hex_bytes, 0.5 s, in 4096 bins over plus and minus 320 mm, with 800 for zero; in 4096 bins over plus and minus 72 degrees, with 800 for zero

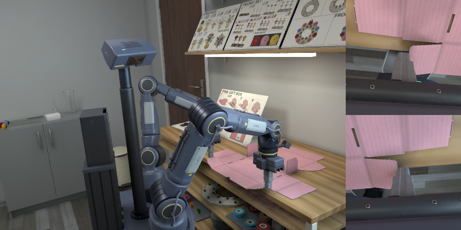R 317 543 1001, 0 100 -1, 46 -1 -89, 0. L 143 544 1342, -1 100 1, 46 1 -89, 0. Base. Camera 579, -2 24 97, 100 8 0

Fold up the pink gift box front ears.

80286389A8037FF804FED7FE79F899800800800FFF800800800
